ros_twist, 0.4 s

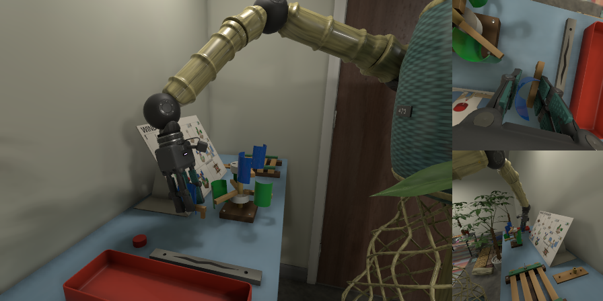R 739 164 91, -28 8 -96, 24 97 1, 34. Base. Camera 565 651 344, 16 -96 -23, -99 -16 0

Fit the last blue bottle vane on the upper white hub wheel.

twist: {linear: {x: -0.008, y: -0.199, z: 0.174}, angular: {x: -0.01, y: 0.00, z: 0.17}}
gripper: {position: 0.032}
cmd_vel: {linear: {x: 0.000, y: 0.000}, angular: {z: 0.000}}
